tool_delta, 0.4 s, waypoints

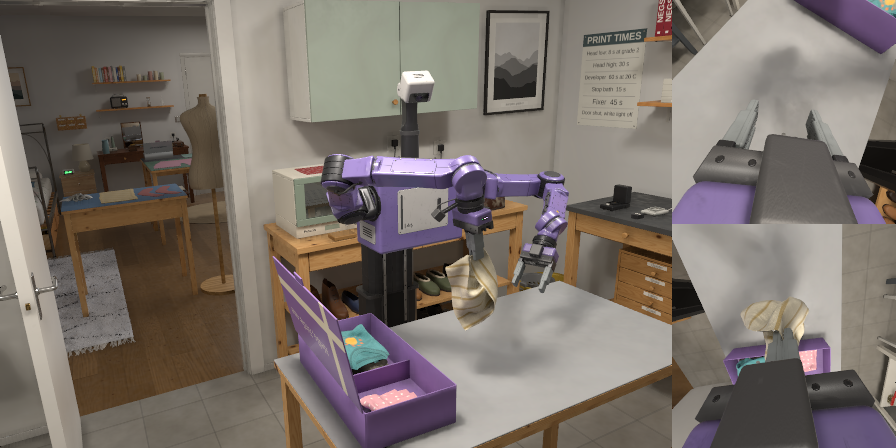R 334 444 1243, 16 98 7, 43 0 -90, 3. L 543 617 1439, -48 70 -52, -73 0 68, 70. Base. Camera 786, -1 27 96, 100 5 0

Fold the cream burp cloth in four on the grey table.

R499500501500500501498 L500499500500500499500 B500500499
